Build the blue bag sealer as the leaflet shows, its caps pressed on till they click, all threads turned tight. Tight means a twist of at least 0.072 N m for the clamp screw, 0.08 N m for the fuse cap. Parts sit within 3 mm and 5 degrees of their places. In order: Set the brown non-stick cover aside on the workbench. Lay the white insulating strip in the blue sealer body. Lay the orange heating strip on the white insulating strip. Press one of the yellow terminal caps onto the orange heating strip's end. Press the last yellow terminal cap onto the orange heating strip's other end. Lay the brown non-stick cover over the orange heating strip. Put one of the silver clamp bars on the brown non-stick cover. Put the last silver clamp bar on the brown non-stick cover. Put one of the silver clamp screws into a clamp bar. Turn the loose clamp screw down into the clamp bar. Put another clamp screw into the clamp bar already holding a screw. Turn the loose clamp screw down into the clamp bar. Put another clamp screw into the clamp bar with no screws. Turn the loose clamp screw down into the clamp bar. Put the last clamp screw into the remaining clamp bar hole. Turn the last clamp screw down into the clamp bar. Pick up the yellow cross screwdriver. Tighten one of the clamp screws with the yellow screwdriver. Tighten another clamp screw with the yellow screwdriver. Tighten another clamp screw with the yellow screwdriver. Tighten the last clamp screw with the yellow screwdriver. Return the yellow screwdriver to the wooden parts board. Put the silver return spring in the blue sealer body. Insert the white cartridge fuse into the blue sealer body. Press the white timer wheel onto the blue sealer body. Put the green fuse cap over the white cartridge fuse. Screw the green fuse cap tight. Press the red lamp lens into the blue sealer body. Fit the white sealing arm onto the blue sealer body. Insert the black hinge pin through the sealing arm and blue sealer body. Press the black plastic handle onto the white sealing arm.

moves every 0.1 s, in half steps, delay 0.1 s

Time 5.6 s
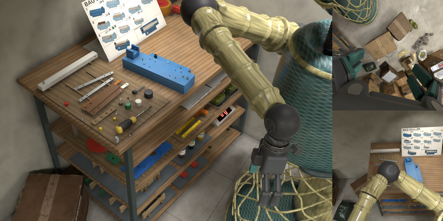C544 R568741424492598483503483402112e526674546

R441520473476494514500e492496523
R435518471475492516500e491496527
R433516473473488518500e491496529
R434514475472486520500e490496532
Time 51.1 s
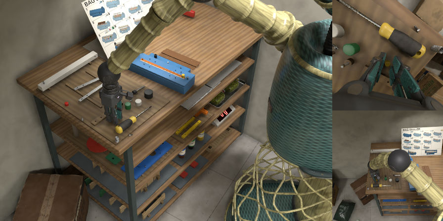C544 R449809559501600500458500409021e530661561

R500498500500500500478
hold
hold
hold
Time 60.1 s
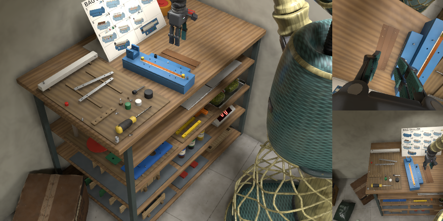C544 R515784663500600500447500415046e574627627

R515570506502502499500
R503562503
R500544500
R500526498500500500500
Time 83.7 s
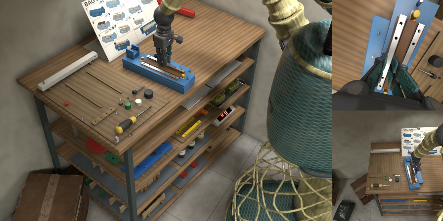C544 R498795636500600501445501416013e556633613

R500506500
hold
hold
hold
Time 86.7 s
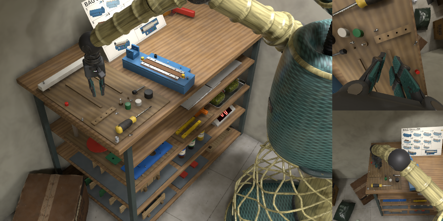C544 R429792579501600501403502477021e526665564

R443518457500518502500e469546509
R461536474500512502500
R480546489
R495542497500502502500
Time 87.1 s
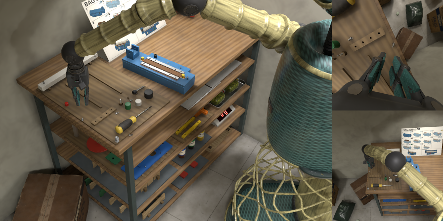C544 R416796569501600501400501490021e519676564

R502524500
hold
hold
hold
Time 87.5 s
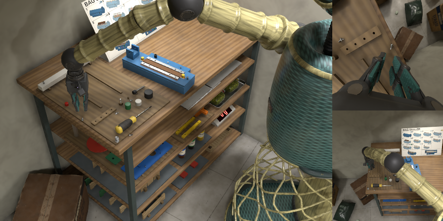C544 R415802569501600501400501491021e517680564

R500500500
Re495494530
Re493488558
R501500502e493488568
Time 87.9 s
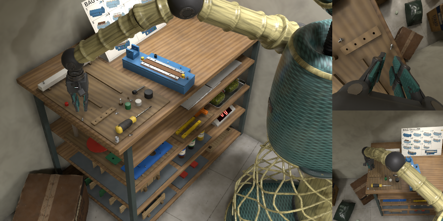C544 R415802569500600501400500491021e517679566

Re493492568
R500500498e493496568
Re493500568
Re493504568
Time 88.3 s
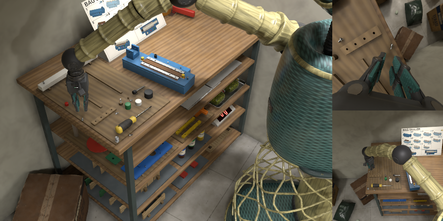C544 R415802569500600501400500491021e515677584

R502500499e492508570
Re493512568
R500500498499498498500e493518568
R500500500e491524568
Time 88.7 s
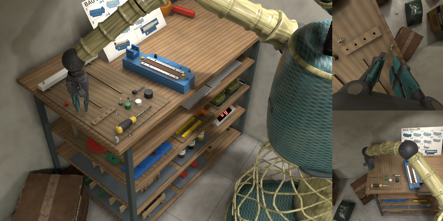C544 R416802569500600501400500491021e514678595

Re493524566
R502502499e494528564
Re496532565
Re494538564
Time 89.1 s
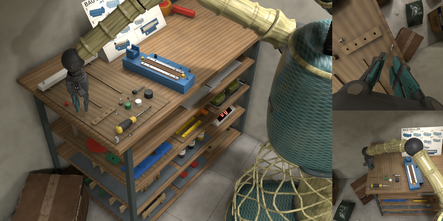C544 R415802569501600500400501491021e512684609

Re496540563
Re495544559
R502502499500500500497e495544550
R500500498506500501500e495526521
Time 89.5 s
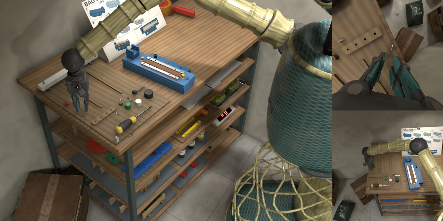C544 R415802569501600500400501491021e511694624

R501500494512500501500
R501500488524498502500
R502500484534498503500
R501500482545496503500
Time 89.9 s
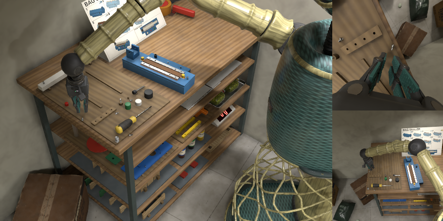C544 R416802567499599516401500490018e509693615

R501500480552496505500e490488378
R502502478556496506500
R502504478556496506500
R502508478554496506500
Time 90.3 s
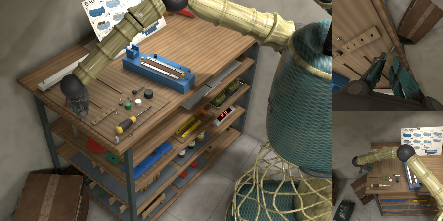C544 R416803564495588548401501488018e508691596

R502514478552498507500e495540383
R502518482544498507500e493548416
R502516486532498504500e495542439
R502510492520498503500e498528460
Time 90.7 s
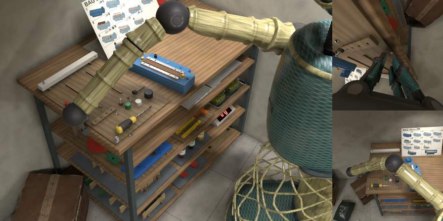C544 R416806559490567574401500486018e507698572

R501506494510498501500
R500506498504500501500
R500508500
R500508500500500500500
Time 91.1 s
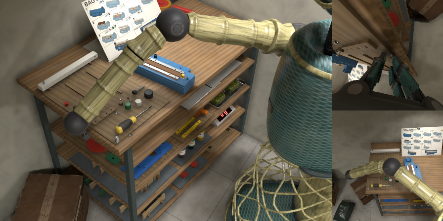C544 R416807558489561578401500486018e507703567

hold
hold
R500508500498500500482
hold
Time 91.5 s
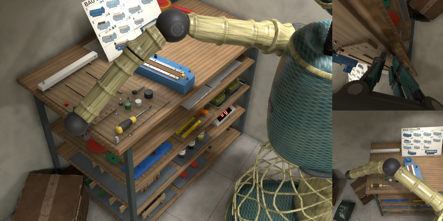C544 R416807558489561579401501485018e507703566

R500508500
hold
hold
hold
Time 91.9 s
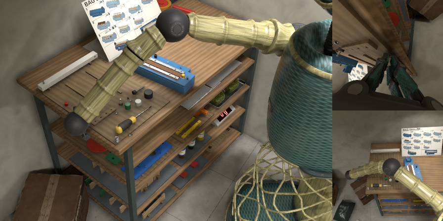C544 R416807558489561579401500485008e507703566

hold
R502498500
R502486500
R507464504496496499500
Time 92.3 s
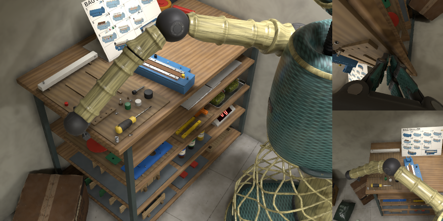C544 R416807558489561578401501485007e507702566

R515442508494488499500e519428532
R530426520486474497500e534388562
R548422531479462493500e550362595
R564432539472450489500e563360627
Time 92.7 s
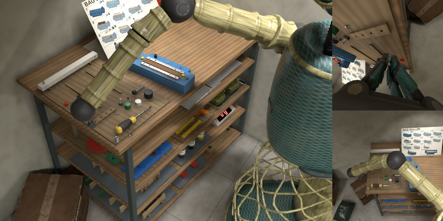C544 R421794561479566572404501471008e511687573

R576448544469442484500e571376650
R581470547470436478500e581388634
R585486548471434474500e589398603
R587494547474434471500e586416584
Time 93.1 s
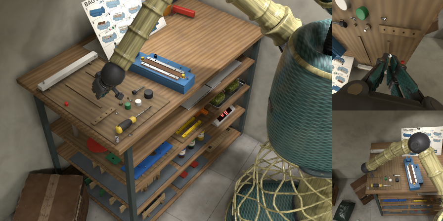C544 R436784571462582544426502432008e526660600

R585498546477434469500e577440588
R579500547481438468500e560466598
R573502545488442468500e548486603
R572502543492444467500e538506611
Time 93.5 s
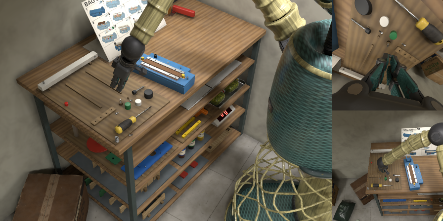C544 R456784582470595512471503404008e545645624

R574502543496442466500e531528630
R575502546498440467500e527546639
R580504551501438463500e525548620
R586502553507434463500e524536584
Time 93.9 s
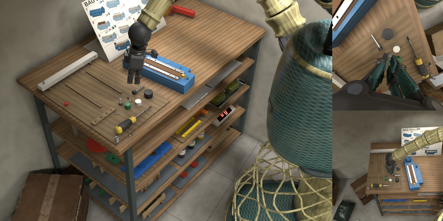C544 R470784591488599503509504401008e550649645

R590500552514430462500
R591498554518430463500
R587500557521432466500
R579502555524436469500e508494502
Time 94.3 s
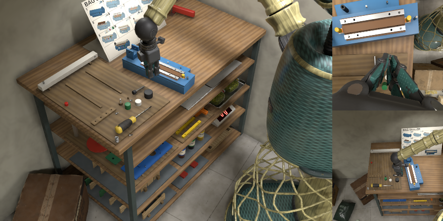C544 R491784605511598516563505422007e557654660

R565512543522448477500e498496493
R548528531518462484500e487500486
R528540520513478491500
R510544509505490495500
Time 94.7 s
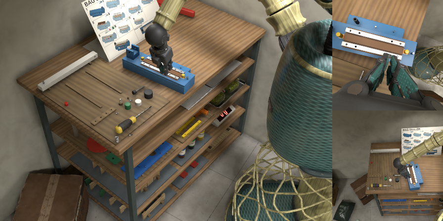C544 R502789612516593533583506445008e555654658

R503532503
R500516500
R500506500
hold
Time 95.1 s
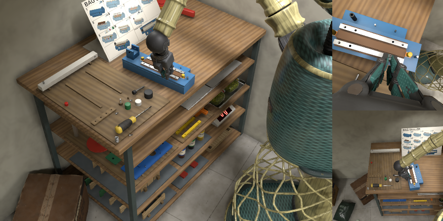C544 R502793612516593534584505446008e552656657

hold
hold
R500502498
R500504498
R498506500
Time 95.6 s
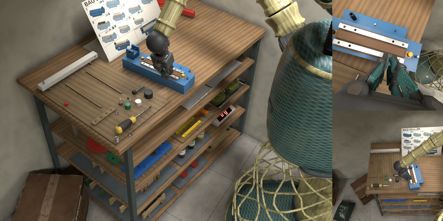C544 R502794612516593533584505446008e552656656

R498506500
R498506500
R500506500
R500506500
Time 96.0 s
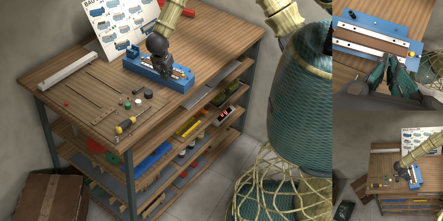C544 R501795612516593533584505446008e551657656

R500504498
R500502498
hold
hold
hold
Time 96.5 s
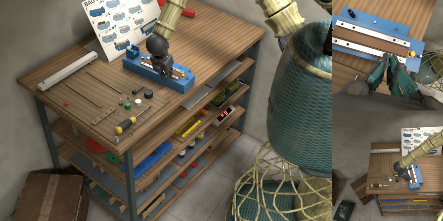C544 R501796612516593533584505446008e550657656

R500500500
R500502500
R500504498
hold
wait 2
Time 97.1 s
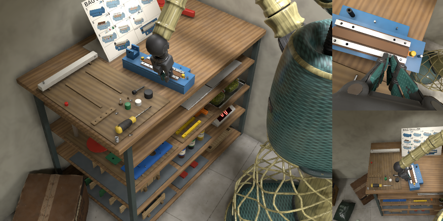C544 R501797612516593533584505446008e550657656

hold
hold
R500500500500500500510
R500500500500500500507
hold
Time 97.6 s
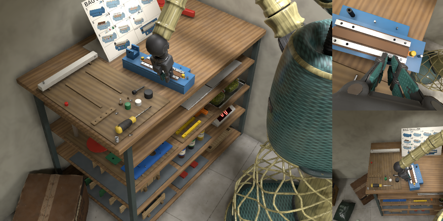C544 R501797612516593533584505446018e550657656

hold
R500494500
R500486500500496500500e508498508
R502484499498486501500e515496514
